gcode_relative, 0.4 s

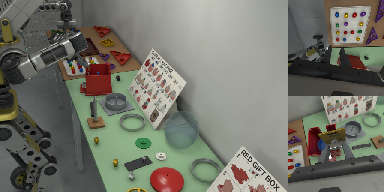R 412 48 206, 69 -20 -70, -20 -98 8, 39. L 379 363 239, 0 0 -100, 97 -26 0, 26. Base. Camera 88 -1518 1024, 34 77 -54, 92 -38 5

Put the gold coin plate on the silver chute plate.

T1 G91 G1 X-2.7 Y57.0 Z-22.9 A2.6 B-9.1 C-1.7 S29.4
